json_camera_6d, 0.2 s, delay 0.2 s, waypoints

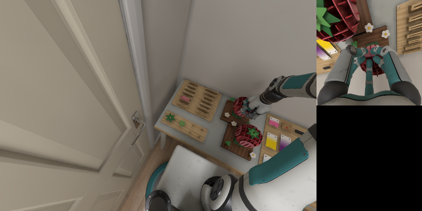R 505 36 756, 4 43 90, 20 -89 42, 23, tips 0 -19 147, 17 -6 147, 10 17 147, -12 17 148, -18 -5 147. Base. Camera 831, 0 -50 -87
{"arm": {"position": [0.505, 0.036, 0.756], "rotation": [-0.978, -0.164, 0.127, 0.203, -0.886, 0.417], "gripper": 0.023, "thumb": [0.000, -0.019, 0.147], "index": [0.017, -0.006, 0.147], "middle": [0.010, 0.017, 0.147], "ring": [-0.012, 0.017, 0.148], "little": [-0.018, -0.005, 0.147]}, "base": [0.000, 0.000, 0.000]}

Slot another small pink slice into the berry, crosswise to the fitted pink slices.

{"arm": {"position": [0.500, 0.021, 0.742], "rotation": [-0.978, -0.167, 0.127, 0.206, -0.885, 0.418], "gripper": 0.021, "thumb": [0.000, -0.019, 0.147], "index": [0.018, -0.005, 0.147], "middle": [0.011, 0.015, 0.147], "ring": [-0.011, 0.015, 0.147], "little": [-0.018, -0.005, 0.147]}, "base": [0.000, 0.000, 0.000]}
